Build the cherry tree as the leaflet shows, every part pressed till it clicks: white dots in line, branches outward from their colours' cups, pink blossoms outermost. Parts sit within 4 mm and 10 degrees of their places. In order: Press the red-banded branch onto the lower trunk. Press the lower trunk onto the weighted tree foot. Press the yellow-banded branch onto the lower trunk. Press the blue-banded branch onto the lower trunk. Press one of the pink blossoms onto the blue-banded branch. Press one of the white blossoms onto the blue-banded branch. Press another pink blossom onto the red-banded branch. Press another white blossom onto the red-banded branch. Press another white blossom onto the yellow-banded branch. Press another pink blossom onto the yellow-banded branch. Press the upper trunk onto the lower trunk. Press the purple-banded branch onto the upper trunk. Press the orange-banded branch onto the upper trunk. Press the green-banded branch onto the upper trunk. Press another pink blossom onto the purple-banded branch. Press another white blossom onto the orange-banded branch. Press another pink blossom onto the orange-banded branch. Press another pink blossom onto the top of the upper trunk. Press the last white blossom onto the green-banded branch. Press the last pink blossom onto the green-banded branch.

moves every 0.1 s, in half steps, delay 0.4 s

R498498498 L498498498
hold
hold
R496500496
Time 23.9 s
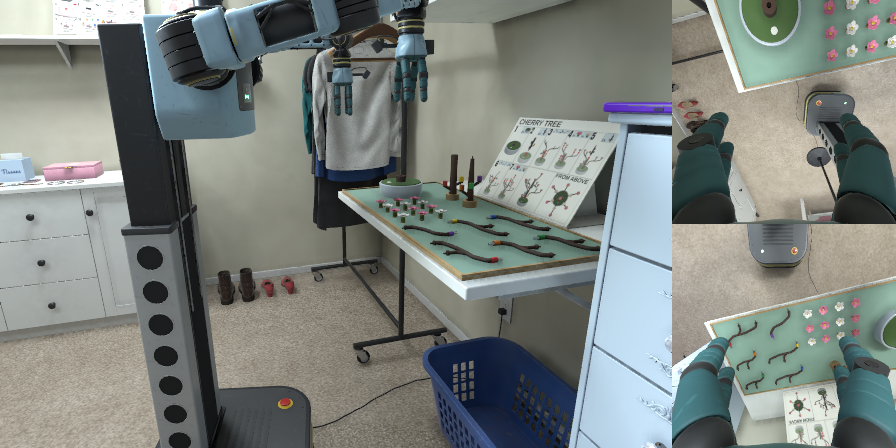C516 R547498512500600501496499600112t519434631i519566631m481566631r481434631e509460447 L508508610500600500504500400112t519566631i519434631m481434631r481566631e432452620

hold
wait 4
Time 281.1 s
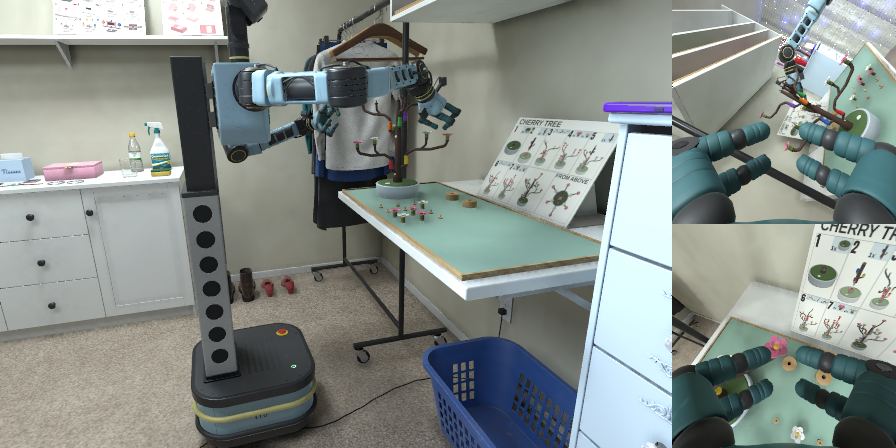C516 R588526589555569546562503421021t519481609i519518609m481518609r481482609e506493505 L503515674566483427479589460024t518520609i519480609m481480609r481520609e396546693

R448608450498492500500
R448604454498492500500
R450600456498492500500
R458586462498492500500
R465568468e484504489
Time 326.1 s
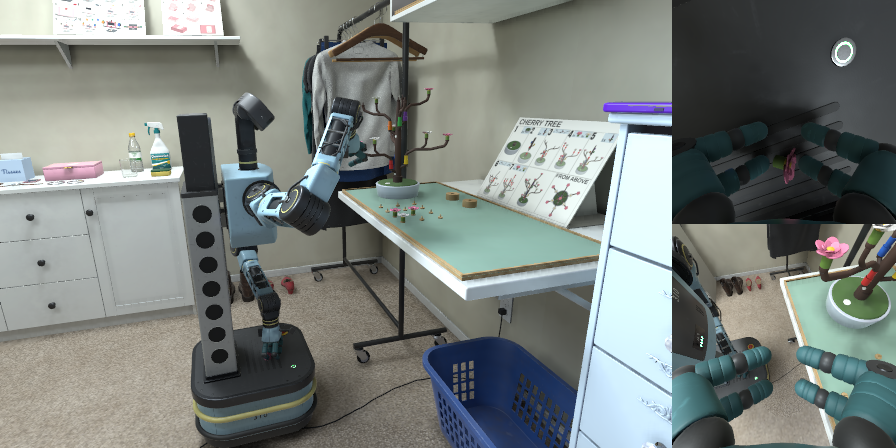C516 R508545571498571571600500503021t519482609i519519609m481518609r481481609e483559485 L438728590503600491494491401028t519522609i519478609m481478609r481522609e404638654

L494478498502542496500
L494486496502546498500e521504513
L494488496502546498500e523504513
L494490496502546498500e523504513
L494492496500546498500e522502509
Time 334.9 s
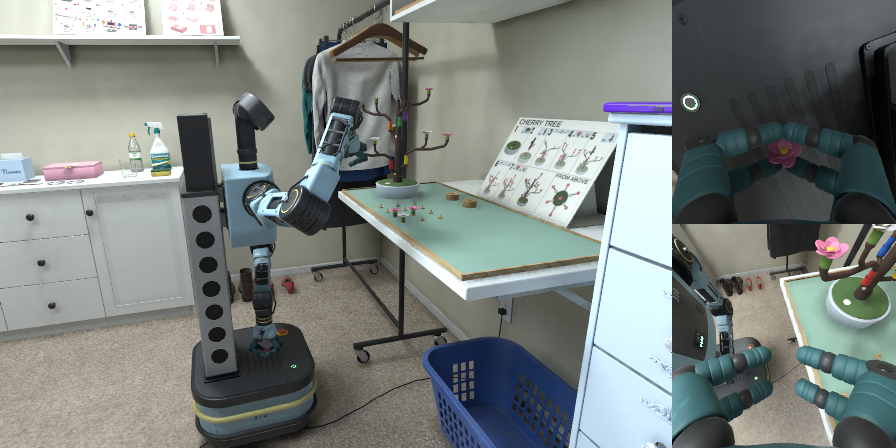C516 R508545571498571571600500503021t519482609i519519609m481518609r481481609e483559485 L432725586500600492400500505000t519506609i519493608m481491609r481509609e421639660

hold
hold
L498500500
hold
hold
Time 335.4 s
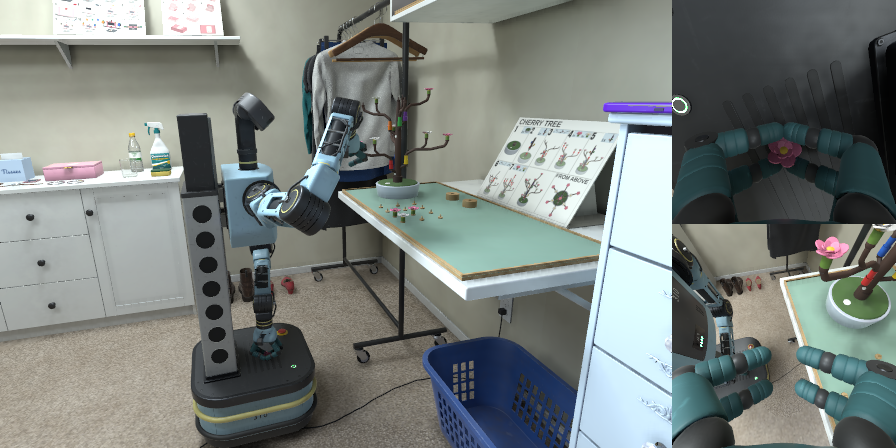C516 R508545571498571571600500503021t519482609i519519609m481518609r481481609e483559485 L432727586500600492400500505000t519506609i519493608m481491609r481509609e421639658

L500500500
Lt500500499i500501499
Lt500505501i500497501m500498500r500502500
Lt500514502i500488502m500490501r500510501
Lt500518502i500483502m500484501r500516501
Lt500515501i500485501
Lt500508499
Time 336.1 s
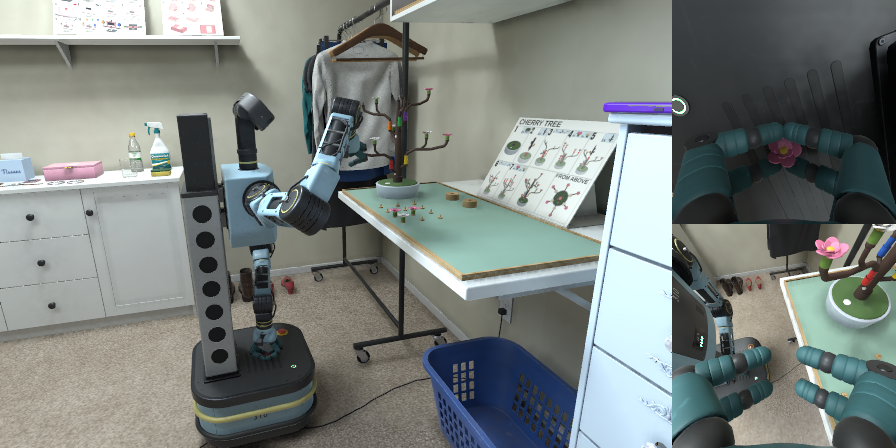C516 R508545571498571571600500503021t519482609i519519609m481518609r481481609e483559485 L432727586500600492400500505000t519507609i519492608m481491609r481509609e421639658

Lt500503499
hold
hold
hold
L498500492t500501501i500499501m500499501r500502501
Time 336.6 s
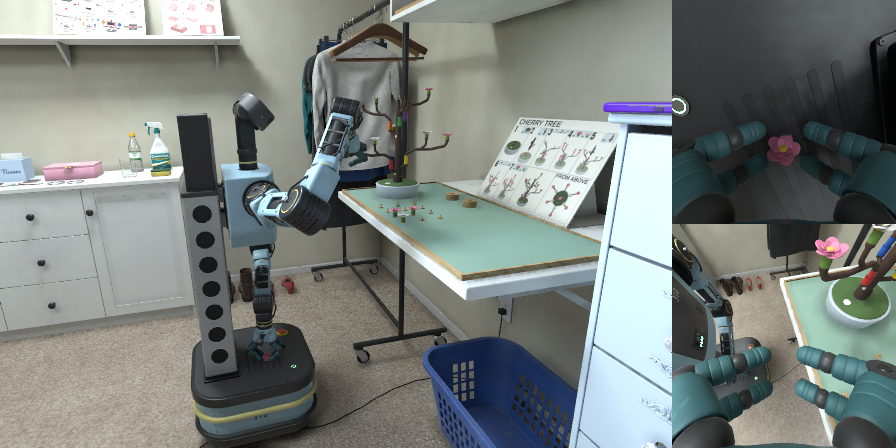C516 R508545571498571571600500503021t519482609i519519609m481518609r481481609e483559485 L432727586500600492400500505034t519525610i519475610m481475610r481525610e421639658

L499502486e509500484
L499504480
L501504482m500499500
L499502486
L498500494
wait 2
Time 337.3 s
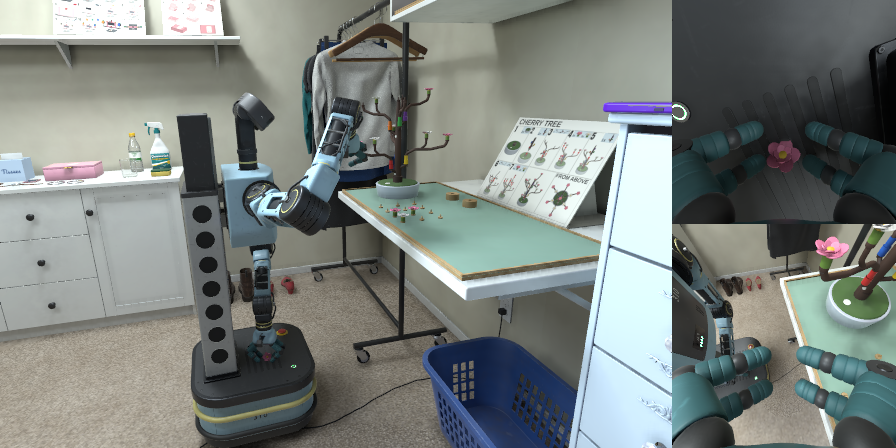C516 R508545571498571571600500503021t519482609i519519609m481518609r481481609e483559485 L432728583500600492400500505036t519526611i519474611m481474611r481526611e422639655

hold
hold
hold
hold
hold
hold
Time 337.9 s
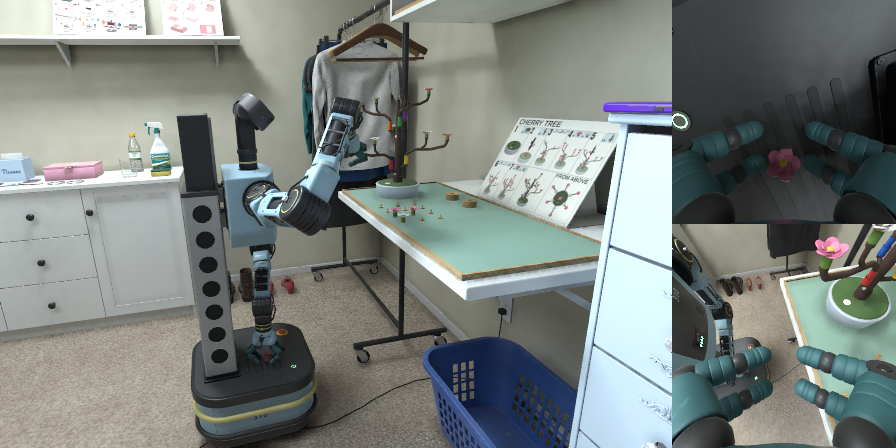C516 R508545571498571571600500503021t519482609i519519609m481518609r481481609e483559485 L432728582500600492400500505036t519526611i519474611m481474611r481526611e422639654

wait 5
Lt500497498i500503498m500503498r500497498
L500500502
Lt500496499m500504499
Lt500495500i500504499m500504499r500497499
Lt500495500i500505500m500505500r500495500
Lt500495500i500505500m500500499r500500499
Lt500495500i500505500m500499500r500501500
Lt500495500i500505500
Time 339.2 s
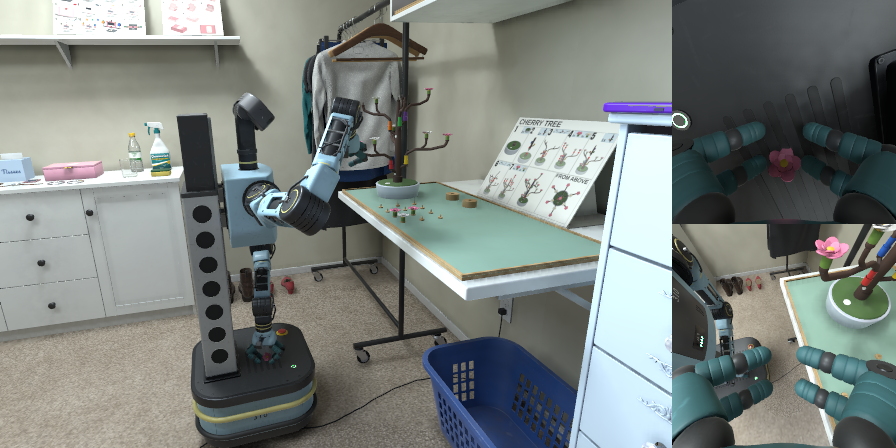C516 R508545571498571571600500503021t519482609i519519609m481518609r481481609e483559485 L432728583500600492400500505029t519522609i519477609m481477609r481524609e422639654

Lt500495500i500505500
Lt500495500i500505500
Lt500495500i500505500
Lt500495500i500505500
Lt500495500i500505500
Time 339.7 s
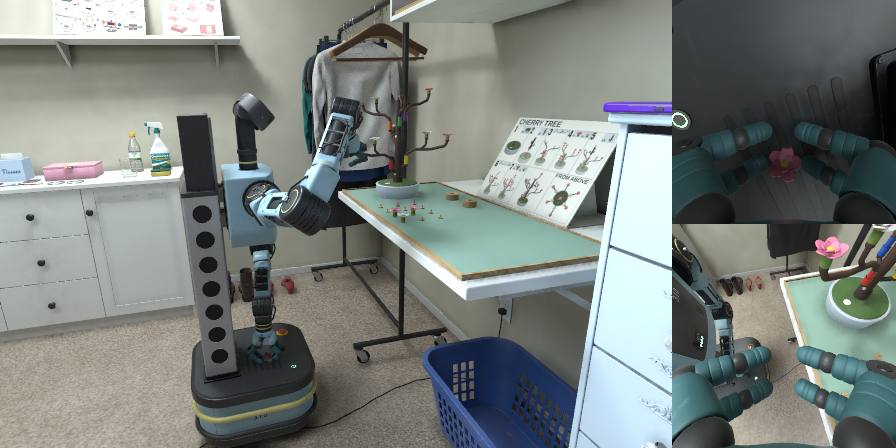C516 R508545571498571571600500503021t519482609i519519609m481518609r481481609e483559485 L432728583500600492400500505015t519515609i519483609m481476609r481525610e422639654

Lt500495500i500505500
Lt500496500i500505500
Li500505500
Lt500499499i500502499m500503499r500497499
Li500501497m500503498
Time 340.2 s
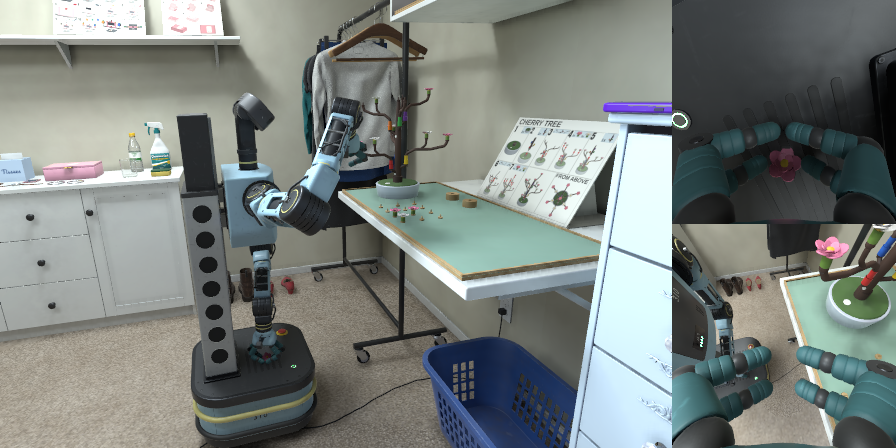C516 R508545571498571571600500503021t519482609i519519609m481518609r481481609e483559485 L432728583500600492400500505000t519507609i519491609m481476609r481525610e422639654

Lt500498498i500502497m500505498r500496498
hold
hold
Lm500503499
hold
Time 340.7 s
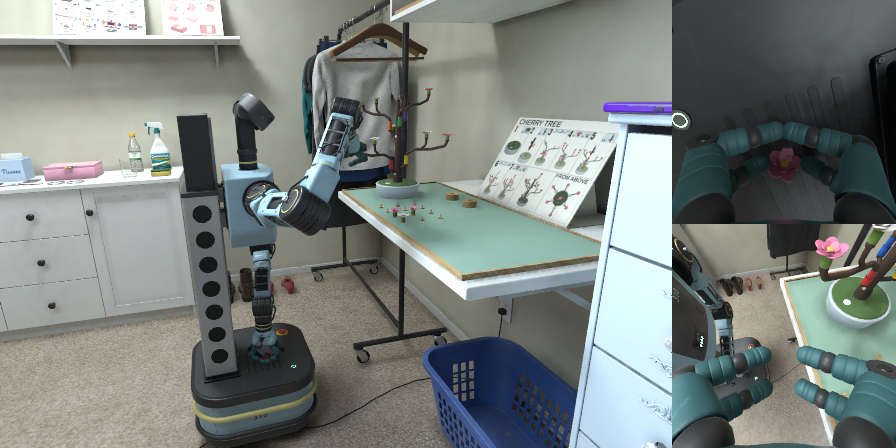C516 R508545571498571571600500503021t519482609i519519609m481518609r481481609e483559485 L432728583500600492400500505000t519505609i519492609m481478609r481524609e422639654

hold
hold
hold
hold
Lt500499499i500502499
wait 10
Li500501499
Lt500500499
hold
hold
hold
Lt500499500
Li500502499
hold
hold
hold
hold
hold
Lt500498499
hold
hold
hold
Lt500499499
hold
hold
hold
L500498500
L500494500
L500490500
L500486502i500501499
L500486500
L500488500
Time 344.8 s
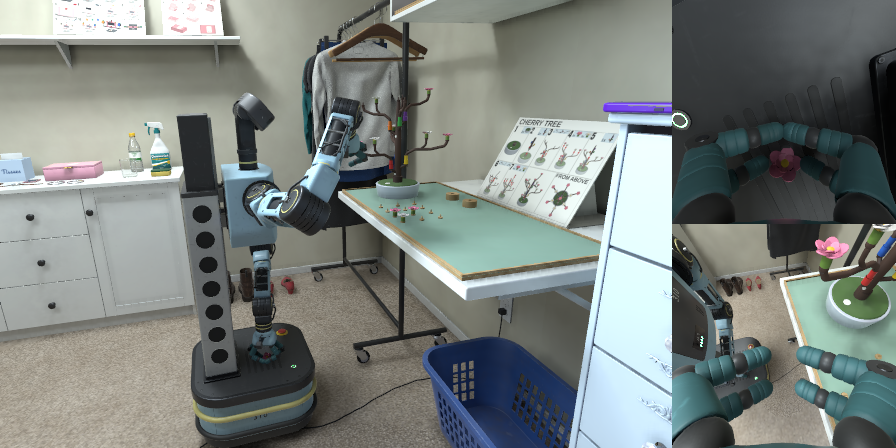C516 R508545571498571571600500503021t519482609i519519609m481518609r481481609e483559485 L432728583500600492400500505000t519505608i519493609m481478609r481524609e422639655

hold
hold
hold
hold
hold
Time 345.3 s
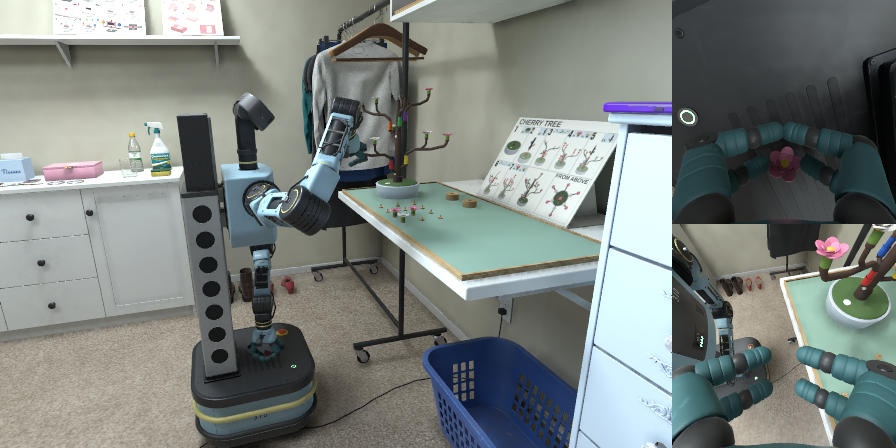C516 R508545571498571571600500503021t519482609i519519609m481518609r481481609e483559485 L432725583500600492400500505000t519505608i519492609m481478609r481524609e422639656

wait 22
Li500502499
hold
hold
hold
hold
hold
hold
hold
R498498502 L498496502
R498492502e498492500 L498490502e502492500
R498482502e498482500 L500482500e502482500
R498472502e498472498 L500474500e502472498
R498462500e498464500 L500464500e500462498
R498454500e500456500 L500454500e500454498
R498446502e502448500 L500446500e500448500
R498438502e504444502 L498438500e500446502
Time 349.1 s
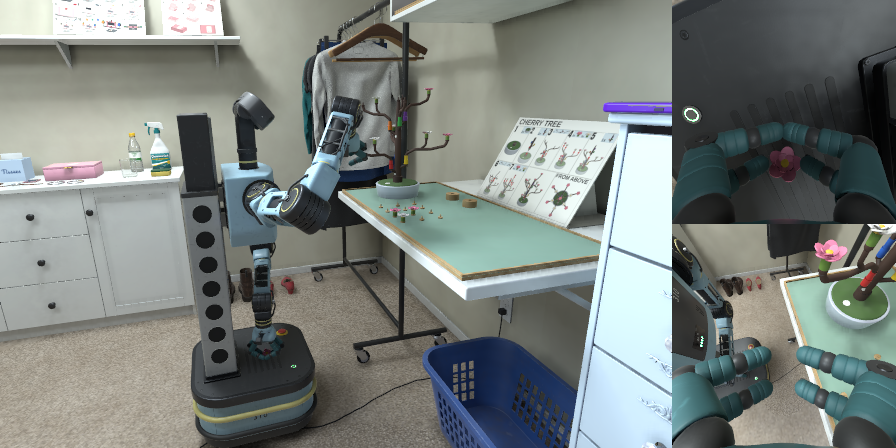C516 R508544571498571571600500503021t519482609i519519609m481518609r481481609e483557485 L432723583500600492400500505000t519505608i519492609m481478609r481524609e422636656

R498436502e504442502 L498436500e500446504
R498438502e502442502 L500438500e500448502
R498442502e500446500 L500444502e500448500
R498446500e500448500 L500448502e500448500
R498446500e500448500 L498448502i500501499e500448500
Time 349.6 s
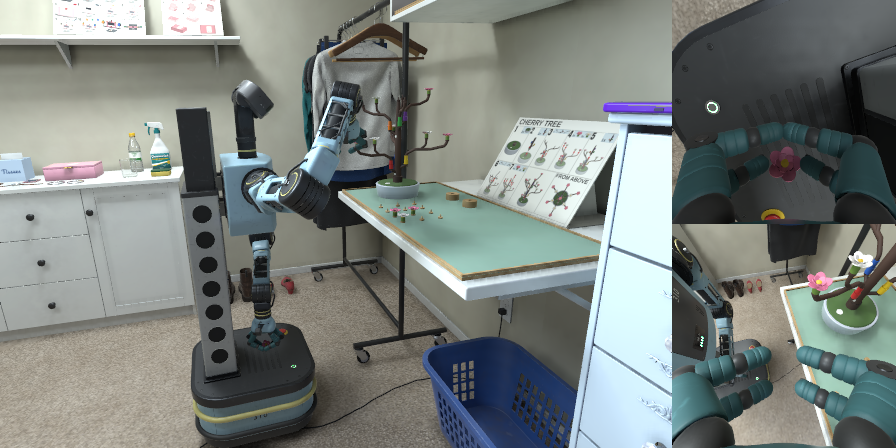C516 R508531571498571571600500503021t519482609i519519609m481518609r481481609e483546485 L432711583500600492400500505000t519505608i519492609m481478609r481524609e422626657

R498448502e498450498 L498450500e500448498
R498448502e500448500 L500448500e500448498
R498450502e498450500 L500450500e500448498
R498446502e500448500 L500446500e500448500
R496448502e500448500 L498448500e500448500
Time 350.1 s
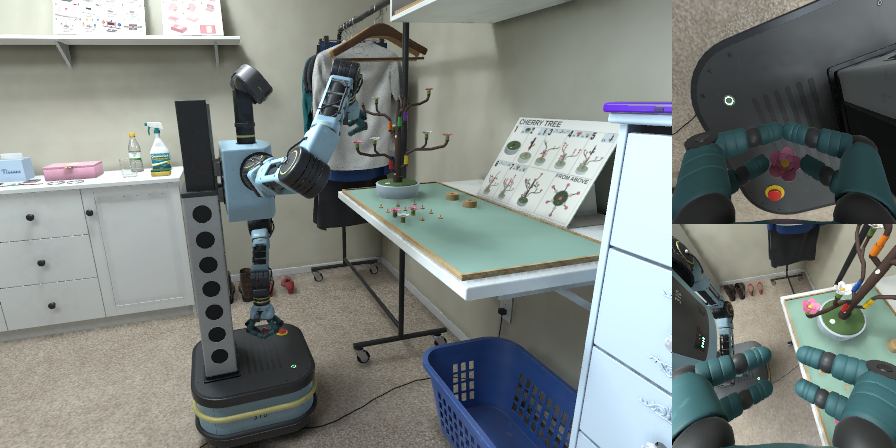C516 R508519571498571571600500503021t519482609i519519609m481518609r481481609e483534485 L432699583500600492400500505000t519505608i519492609m481478609r481524609e422614657

R496448502e498448500 L498448500e500448498
R498446502e500448500 L500448502e500448500
R498446502e500448500 L500448502i500502499e500448500
R498446502e500448500 L500446502e500448500
R498448502e498448500 L498448500e500448498
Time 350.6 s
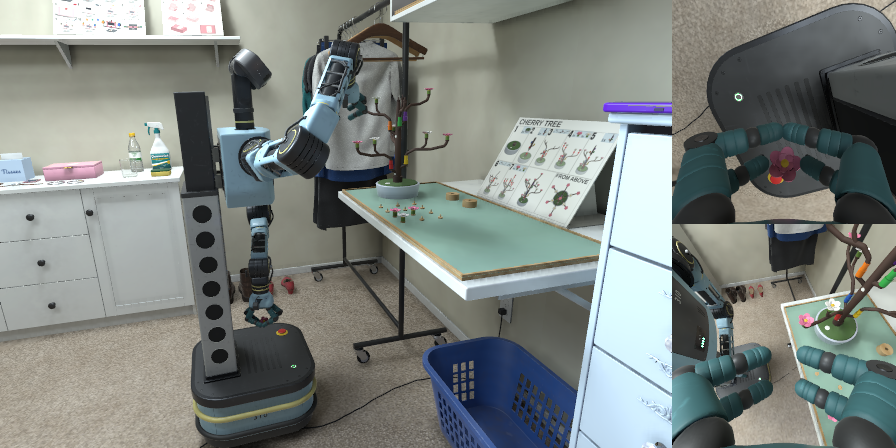C516 R508509571498571571600500503021t519482609i519519609m481518609r481481609e483523485 L432689583500600492400500505000t519505608i519492608m481478609r481524609e422603657

R498450502e498450498 L498450500e500448498
R498448502e498450500 L498450500e500448498
R496446502e500448500 L500448500e500448500
R496446502e500448500 L500446500e500448500
R496446502e500448500 L500446502e500448500
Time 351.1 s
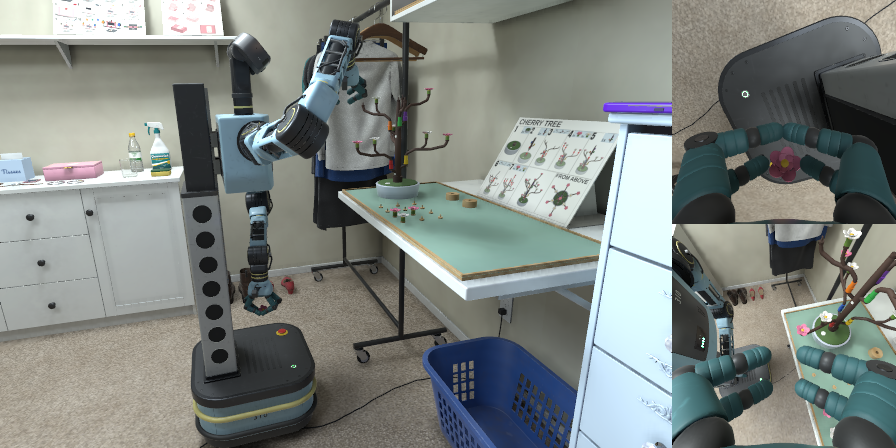C516 R508498571498571571600500503021t519482609i519519609m481518609r481481609e483511485 L432677583500600492400500505000t519505608i519492608m481478609r481524609e422592657

R498448502e498450500 L498448502e500448498
R498448500e498448500 L498448502e500448498
R498448500e498448500 L498448500e500448498
R498446502e500448500 L498448500e500448498
R498446502e500448500 L500448500e500448498
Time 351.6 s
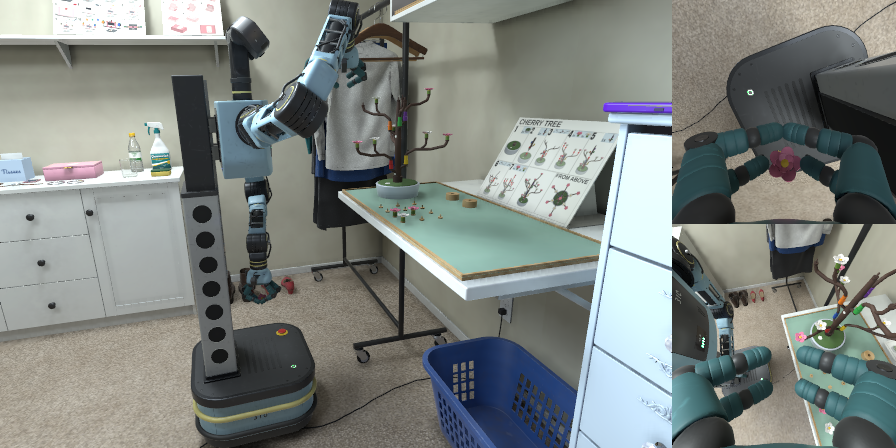C516 R508485571498571571600500503021t519482609i519519609m481518609r481481609e483500485 L432665583500600492400500505000t519505608i519492608m481478609r481524609e422580657

R498448502e500448500 L500450500e500448498
R496450502e498450498 L500452502e500448498
R496456502e494452496 L498456502e500448496
R496464502e494458496 L498462502e500452494
R498472502e494470496 L498472500e500464494
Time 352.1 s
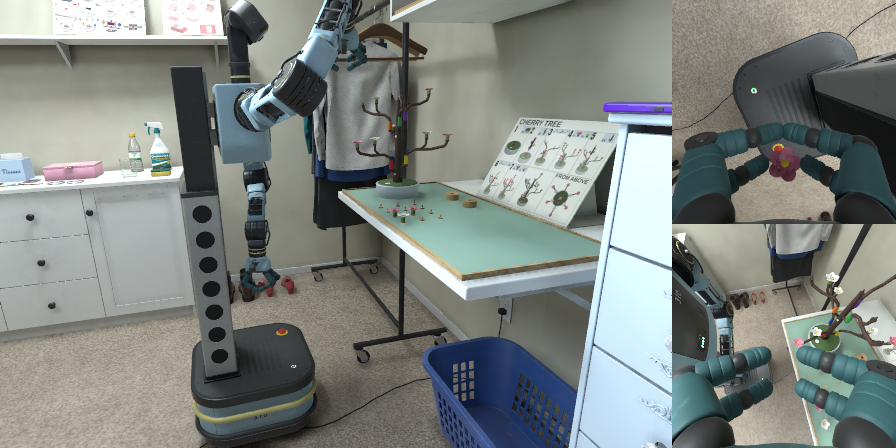C516 R508475571498571571600500503021t519482609i519519609m481518609r481481609e483489485 L432655583500600492400500505000t519505608i519492608m481478609r481524609e422569657

R498482502e498482498 L498482500e500480496
hold
hold
hold
hold
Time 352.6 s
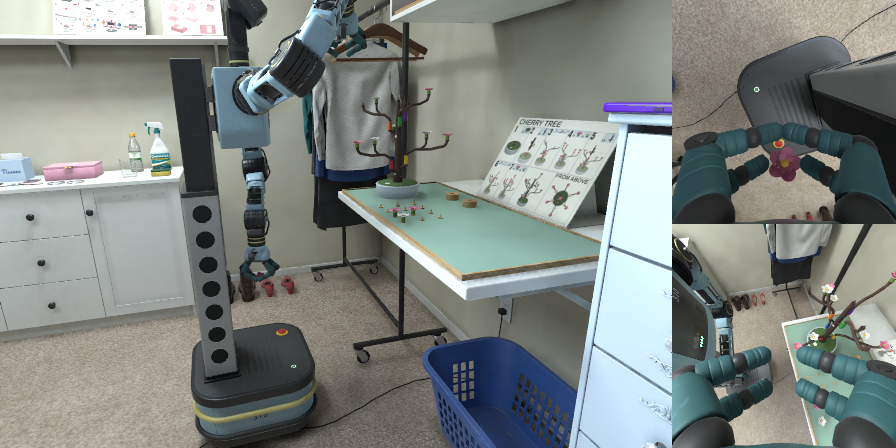C516 R508467571498571571600500503021t519482609i519519609m481518609r481481609e482481484 L432647583500600492400500505000t519505608i519492608m481478609r481524609e422560656

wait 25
Lt500500499
hold
hold
Lt500499500i500501499
hold
hold
hold
hold
Li500502499
hold
hold
hold
hold
hold
hold
hold
hold
hold
hold
hold
hold
Lt500498499
hold
hold
hold
Lt500499500
hold
hold
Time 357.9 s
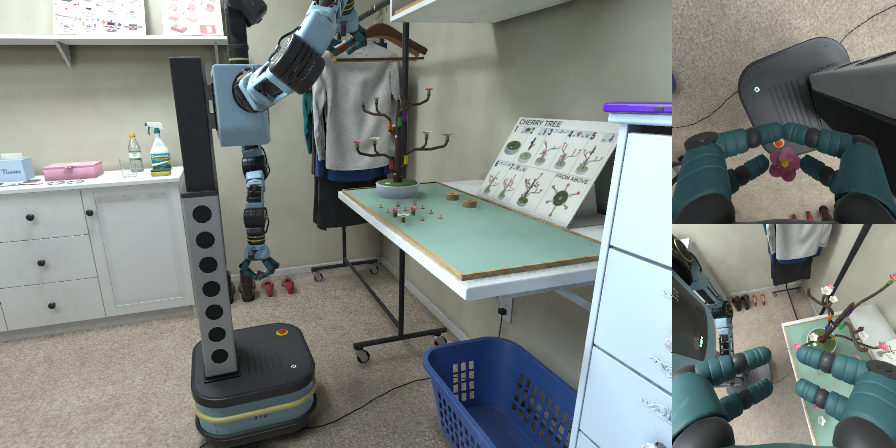C516 R508467571498571571600500503021t519482609i519519609m481518609r481481609e483480485 L432646583500600492400500505000t519505609i519492609m481478609r481524609e422560656

Lt500499499
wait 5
R504508502502506506500 L520482511496496500500
R510520502505512514500 L541460520490492500500
R520532503509520522500 L567438533484488501500
R526540503513526529500 L582424540482484501500
R528544503515528531500 L590416544480484501500e526484583
R528546503515530533500 L590410544480482499500e527480577
R528546501515530533500 L588406542480482499500e525478571
R528548501513530533500 L586402540482482499500t500500499i500501499e521476563
R526548501513530533500 L582398538482482497500e520476555
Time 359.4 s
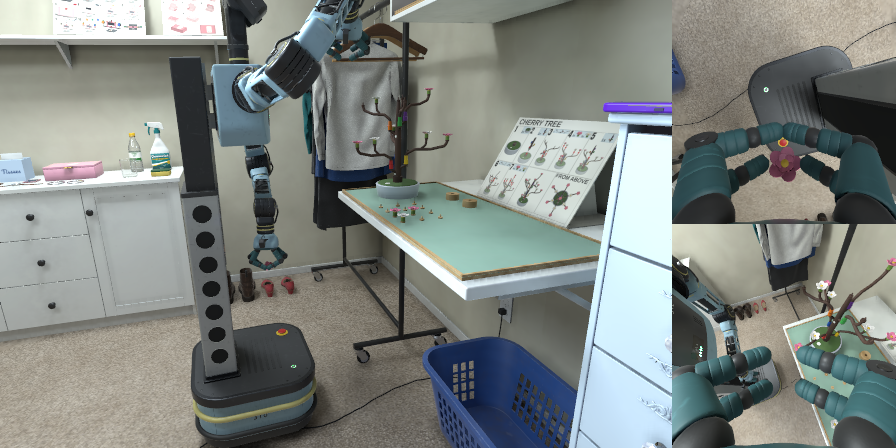C516 R512472572497566575599514491021t519482609i519519609m481518609r481481609e479484482 L444635588500599483400500498000t519505609i519492609m481478609r481523609e425558670

R526546501515530531500 L579394535484482497500
R526546503515530531500 L573392533484482495500
R526546501515530531500 L571390531486482495500t500499500
R526546501513530533500 L567388531486482495500
R526548501513530533500 L565384529486480493500i500502499
